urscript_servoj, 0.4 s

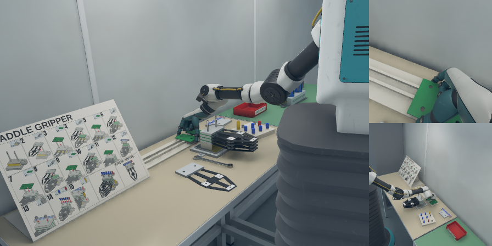R joints 34 28 47 51 -48 -5, 587 -441 873, 13 40 -91, 95 -30 1, 59, tips 15 -4 125, 15 97 126, 7 44 66, -10 40 59, -21 39 54. Torso joints 463. Base. Camera 64 768 1394, 38 -87 -33, -92 -38 -7
servoj([0.5918, 0.4935, 0.8193, 0.8946, -0.8452, -0.0924])
rq_move(97)
set_thumb([0.015, -0.004, 0.125])
set_index([0.015, 0.097, 0.126])
set_middle([0.007, 0.044, 0.066])
set_ring([-0.010, 0.040, 0.059])
set_little([-0.021, 0.039, 0.054])
set_torso([0.463])
set_base([0.000, 0.000, 0.0000])

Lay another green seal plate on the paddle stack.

servoj([0.4404, 0.5346, 1.1459, 0.6693, -0.9214, 0.3206])
rq_move(136)
set_thumb([0.015, 0.008, 0.126])
set_index([0.015, 0.085, 0.128])
set_middle([0.007, 0.044, 0.063])
set_ring([-0.010, 0.041, 0.057])
set_little([-0.021, 0.040, 0.052])
set_base([0.000, 0.000, -0.0001])
